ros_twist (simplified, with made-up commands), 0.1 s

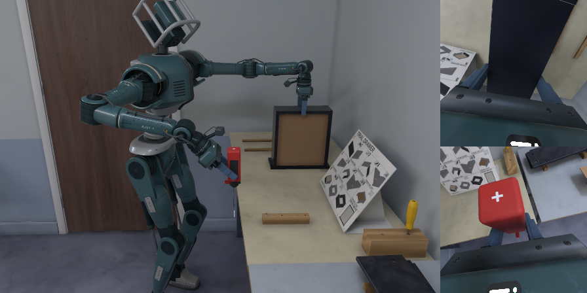R 502 -437 290, 68 26 -69, 34 -94 -2, 42. L 583 344 297, -1 -1 -100, -36 93 0, 95. Base. Camera 876 -1517 829, -34 87 -36, 93 36 -1

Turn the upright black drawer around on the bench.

right_twist: {linear: {x: 0.000, y: 0.000, z: 0.000}, angular: {x: 0.00, y: 0.00, z: 0.00}}
right_gripper: {position: 0.032}
left_twist: {linear: {x: 0.000, y: 0.001, z: 0.070}, angular: {x: 0.00, y: 0.00, z: 0.00}}
left_gripper: {position: 0.085}
cmd_vel: {linear: {x: 0.000, y: 0.000}, angular: {z: 0.00}}
